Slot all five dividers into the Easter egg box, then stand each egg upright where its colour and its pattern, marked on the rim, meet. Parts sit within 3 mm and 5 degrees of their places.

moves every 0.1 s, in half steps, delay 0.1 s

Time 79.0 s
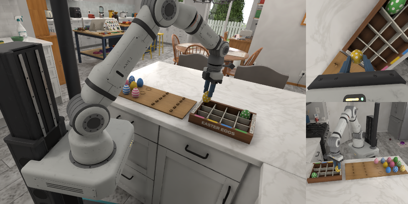C529 R582598449499600500521500402036e508506403

R573500466
R550500476
R533500486
R515498493
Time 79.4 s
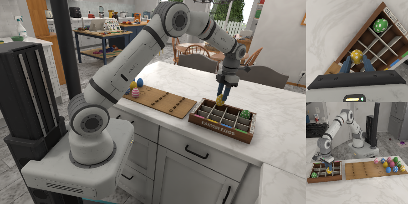C529 R594598443500600500521500402036e515511402

R505498496
hold
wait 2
R499518498
R500536497
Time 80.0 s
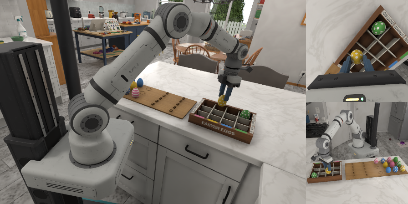C529 R594599443500600500521500402036e516511402

R500546497
R499542498
R497530500
R498522501
